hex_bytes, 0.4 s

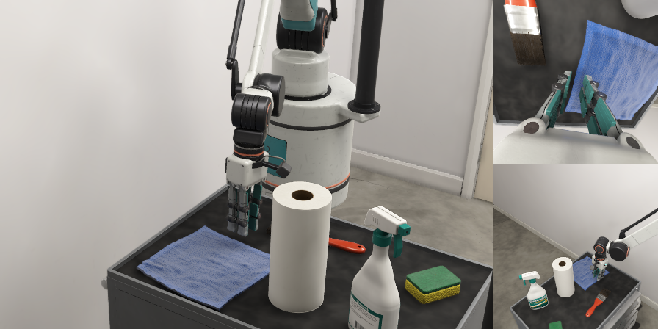R 15 907 1539, -4 100 -6, -59 -8 -81, 25. Camera 1927, 1 45 89, 100 -2 0

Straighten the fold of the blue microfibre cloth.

7FB7ED869800800800CA5
